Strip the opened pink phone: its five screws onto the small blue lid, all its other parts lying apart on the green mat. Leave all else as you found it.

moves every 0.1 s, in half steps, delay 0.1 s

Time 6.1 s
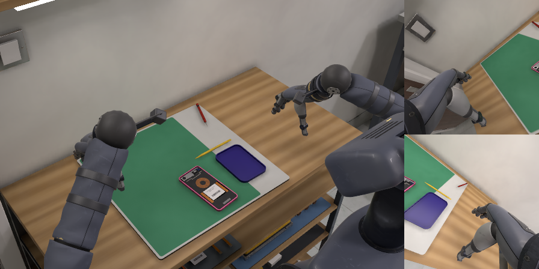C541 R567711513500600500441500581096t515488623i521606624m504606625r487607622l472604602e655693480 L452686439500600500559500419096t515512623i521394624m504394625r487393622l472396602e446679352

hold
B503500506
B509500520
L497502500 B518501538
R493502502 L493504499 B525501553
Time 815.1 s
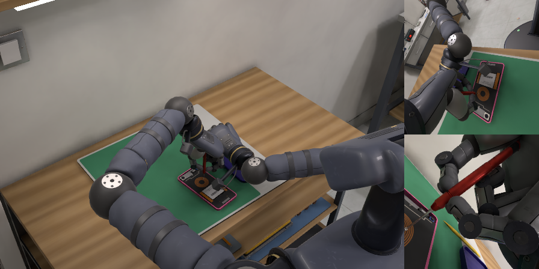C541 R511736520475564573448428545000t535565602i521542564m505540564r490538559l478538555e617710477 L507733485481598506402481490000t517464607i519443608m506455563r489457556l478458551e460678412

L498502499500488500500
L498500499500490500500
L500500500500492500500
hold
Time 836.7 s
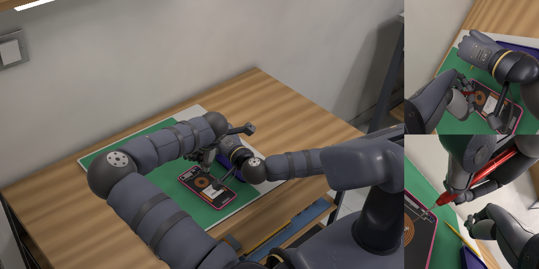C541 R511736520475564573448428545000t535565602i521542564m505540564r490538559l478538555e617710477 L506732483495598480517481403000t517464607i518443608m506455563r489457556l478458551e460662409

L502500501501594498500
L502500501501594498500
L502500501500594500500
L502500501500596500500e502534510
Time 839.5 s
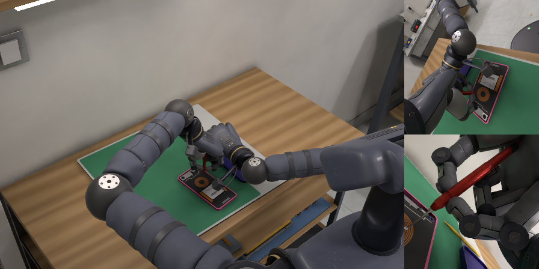C541 R511736520475564573448428545000t535565602i521542564m505540564r490538559l478538555e617710477 L507733485480598504404482480000t518464607i519443608m506455563r489457556l478458551e459677410

L500502497500496500500
L498502499500496500500
L500502500
hold
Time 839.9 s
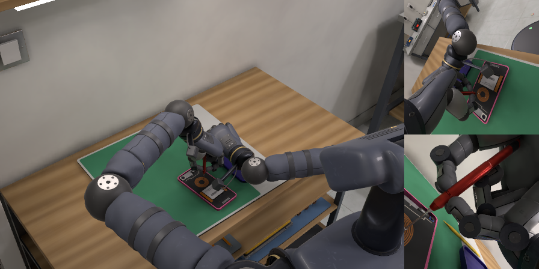C541 R511736520475564573448428545000t535565602i521542564m505540564r490538559l478538555e617710477 L507733484480598504404482477000t518464607i519443608m506455563r489457556l478458551e458677410

hold
hold
L500502500500494500500
L500502500500490500500
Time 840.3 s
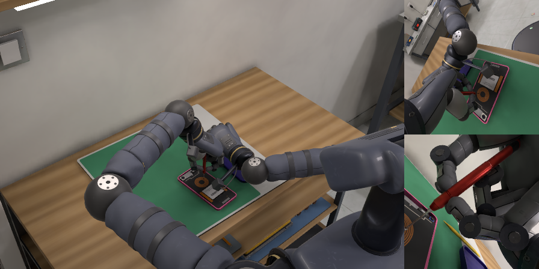C541 R511736520475564573448428545000t535565602i521542564m505540564r490538559l478538555e617710477 L507733484480598504404482477000t518464607i519443608m506455563r489457556l478458551e458677410

L498504499500486500500
L498504499500480500500e495486493
L497504500500474500500
L497504500500472500500
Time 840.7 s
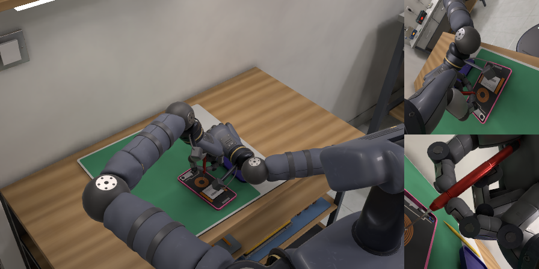C541 R511736520475564573448428545000t535565602i521542564m505540564r490538559l478538555e617710477 L506733484480598501408482465000t518464607i519443608m506455563r489457556l478458551e457674408

L497504500500470500500
L497504500500470500500
L497504500499470502500
L497504500499468502500
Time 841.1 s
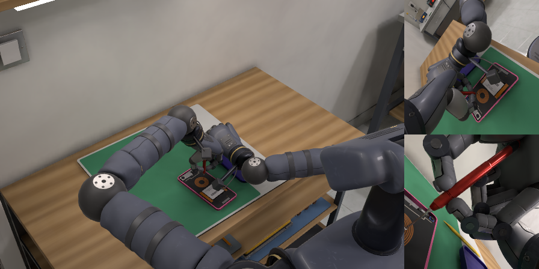C541 R512736520475564573448428545000t535565602i521542564m505540564r490538559l478538555e617710477 L506733484480598498417482448000t518464607i519443608m506455563r489457556l478458551e456673407

L497504500500468500500
L498504499500470500500
L498504499500470500500
L498504499500470500500e501482498
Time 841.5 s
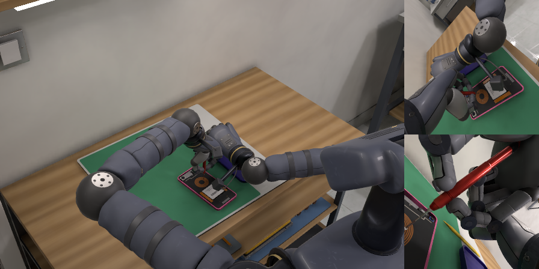C541 R512736520475564573448428545000t535565602i521542564m505540564r490538559l478538555e617710477 L506733484481598493431482430000t518464607i519443608m506455563r489457556l478458551e456671406

L498504499500470500500
L500504500500470500500
L497504500500468500500
L498504499499468502500
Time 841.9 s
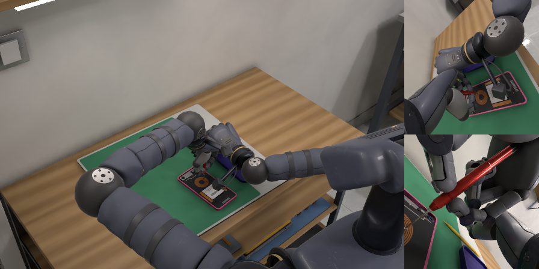C541 R512736520475564573448428545000t535565602i521542564m505540564r490538559l478538555e617710477 L506733484484598489449482416000t518464607i519443608m506455563r489457556l478458551e456668405

L498504499499470502500
L500504500500470500500
L498504499500470500500
L498504499499470502500e509486508
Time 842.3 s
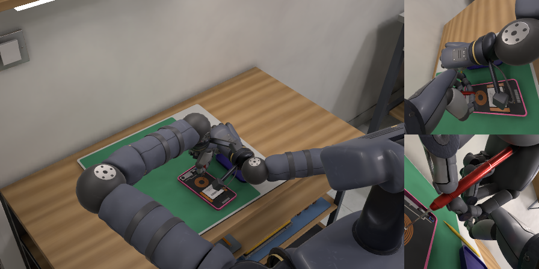C541 R512736520475564573448428545000t535565602i521542564m505540564r490538559l478538555e617710477 L506733484487598485469482407000t518464607i519443608m506455563r489457556l478458551e457666406

L498504499499468502500
L498504499500470500500
L498504499500476500500
L498504499499484502500
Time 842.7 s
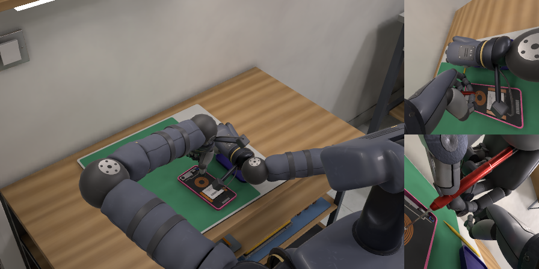C541 R512736520475564573448428545000t535565602i521542564m505540564r490538559l478538555e617710477 L506733483490598483491482402000t518464607i519443608m506455563r489457556l478458551e458664407

L500504500499492502500
hold
hold
hold
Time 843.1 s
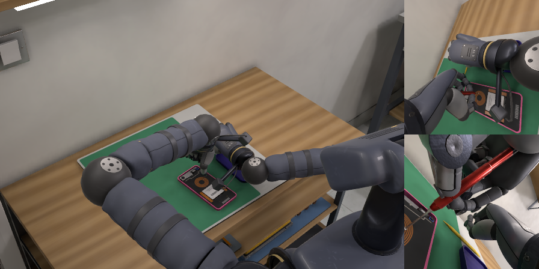C541 R512736520475564573448428545000t535565602i521542564m505540564r490538559l478538555e617710477 L506733483491598482499482402000t518464607i519443608m506455563r489457556l478458551e459663408

hold
L500504500500494500500
L498504499500490500500
L498504499500486500500
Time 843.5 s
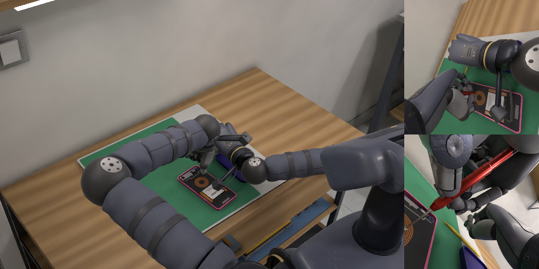C541 R511736520475564573448428545000t535565602i521542564m505540564r490538559l478538555e617710477 L506733483492598482500482402000t518464607i519443608m506455563r489457556l478458551e459663408

L500504500500480500500
L500504500499474502500
L498504499499470502500e512488510
L498504499500468500500
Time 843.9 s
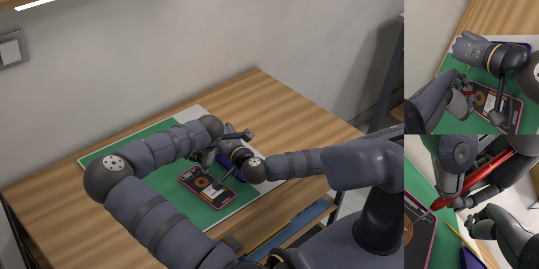C541 R511736520475564573448428545000t535565602i521542564m505540564r490538559l478538555e617710477 L506733483494598481514482403000t518464607i519443608m506455563r489457556l478458551e460663409

L498504499500468500500
L498504499498468499500
L500504500497468500500
L501504498499468502500
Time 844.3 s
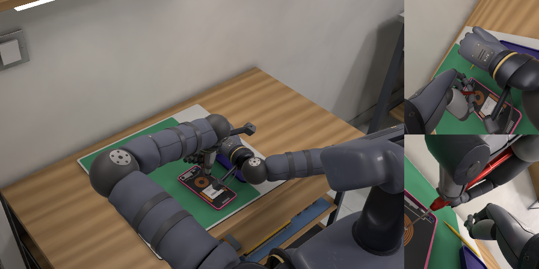C541 R512736520475564573448428545000t535565602i521542564m505540564r490538559l478538555e617710477 L506733483500598480537482409000t518464607i519443608m506455563r489457556l478458551e462661411

L501504498500468500500
L498504499500468500500
L498504499499468502500e517492514
L501504498499468502500
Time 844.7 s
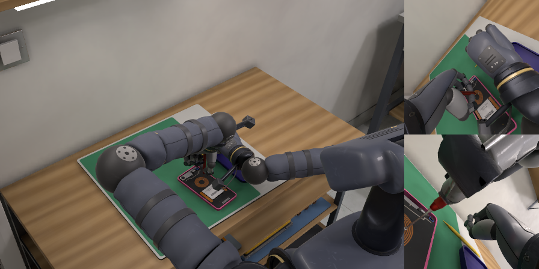C541 R511736520475564573448428545000t535565602i521542564m505540564r490538559l478538555e617710477 L506733483504598481557482420000t518464607i519443608m506455563r489457556l478458551e465661414

L501504498500468500500
L498504499498468499500
L498504499498468499500
L501504498499468502500
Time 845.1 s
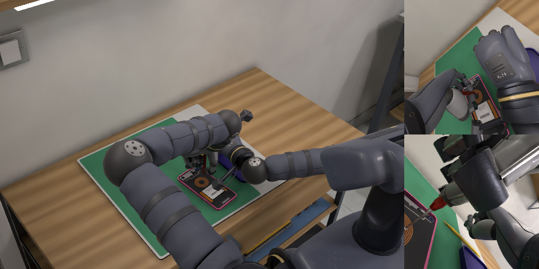C541 R511736520475564573448428545000t535565602i521542564m505540564r490538559l478538555e617710477 L507733483509598482575481436000t518464607i519443608m506455563r489457556l478458551e468660417

L501504498499468502500
L501504498500468500500
L501504498500468500500
L500504500498468499500e517500514
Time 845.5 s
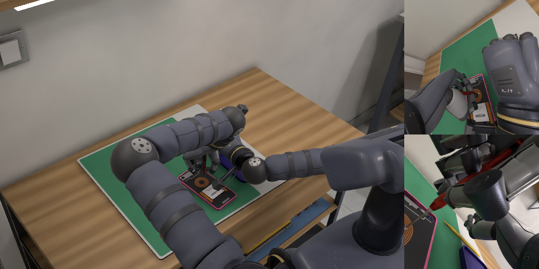C541 R512736520475564573448428545000t535565602i521542564m505540564r490538559l478538555e617710477 L507733483513598485588482456000t518464607i519443608m506455563r489457556l478458551e471661420

L500504500498468499500
L501504498499468502500
L501504498499468502500
L501504498498468499500
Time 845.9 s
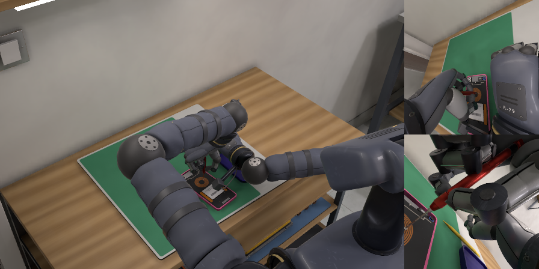C541 R512736520475564573448428545000t535565602i521542564m505540564r490538559l478538555e617710477 L507733483516598488596482478000t518464607i519443608m506455563r489457556l478458551e474661422

L501504498498468499500
L501504498500468500500
L501504498500468500500
L500504500498468499500
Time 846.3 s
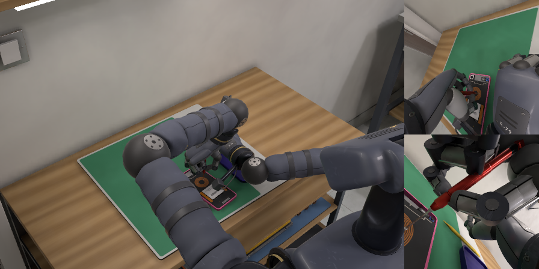C541 R511736520475564573448428545000t535565602i521542564m505540564r490538559l478538555e617710477 L507733483519598493598481501000t518464607i519443608m506455563r489457556l478458551e477663424

L500504500498470499500e514500509
L501504498499476502500
L501504498499484502500
L500504500498492499500
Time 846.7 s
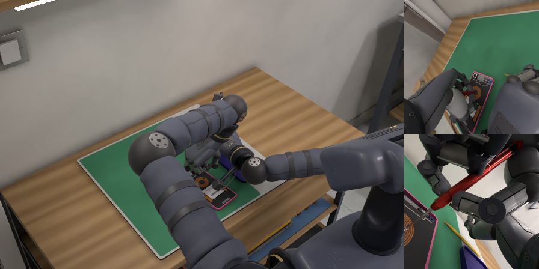C541 R511736520475564573448428545000t535565602i521542564m505540564r490538559l478538555e617710477 L507733483520598496596481522000t518464607i519443608m506455563r489457556l478458551e479663426

hold
L500504500500498500500
hold
hold
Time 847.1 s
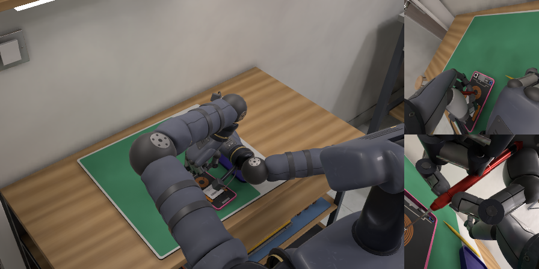C541 R511736520475564573448428545000t535565602i521542564m505540564r490538559l478538555e617710477 L508733483520598497595481526000t518464607i519443608m506455563r489457556l478458551e479663426

L500502500
L500498500
L500496500
L500494500t501493496
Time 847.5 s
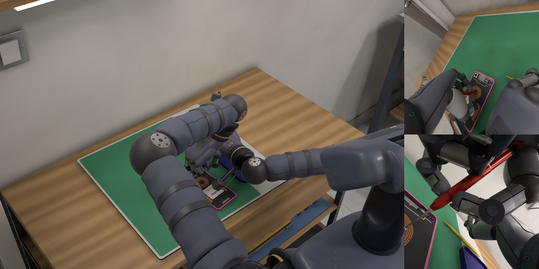C541 R511736520475564573448428545000t535565602i521542564m505540564r490538559l478538555e617710477 L508733483520598497595481526000t518464607i519443608m506455563r489457556l478458551e479663426

L500492500t501494497i500504498
L500492500
hold
hold
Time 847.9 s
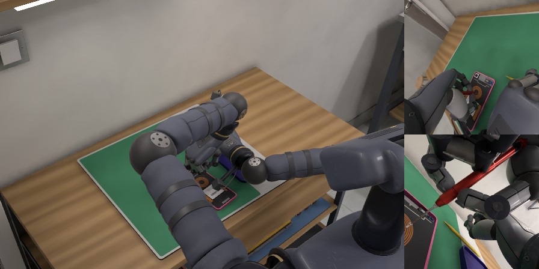C541 R511736520475564573448428545000t535565602i521542564m505540564r490538559l478538555e617710477 L508732483520598497595481526000t518464607i519443608m506455563r489457556l478458551e479662426

hold
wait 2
R509496502 L501490498500502500500
R519492508e521488507 L501482498500504500500
R537490515e535486508 L510478503500504500500
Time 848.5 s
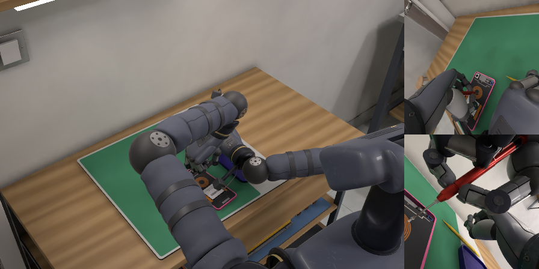C541 R513736520475564573448428545000t535565602i521542564m505540564r490538559l478538555e618710477 L508731483520598497595481525000t518464607i518443608m506455563r489457556l478458551e479662426

R552492519e549488507 L523482506500506500500
R565496525e561490504 L542488512500508500500
R574498530e570490501 L558496517500508500500
R575500531e572488497 L569500521500508500500
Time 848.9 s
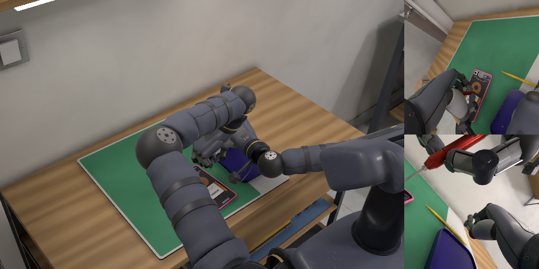C541 R527734526475564573448428545000t535565602i521542564m505540564r490538559l478538555e632707478 L516727485520598496596481520000t518464607i518443608m506455563r489457556l478458551e485660429

R575502531e569488495 L572500520500510500500
R566504526e560490493 L570500519500510500500
R556506523 L570500519500510500500e555520525
R540508518 L564500520501508498500e548536524
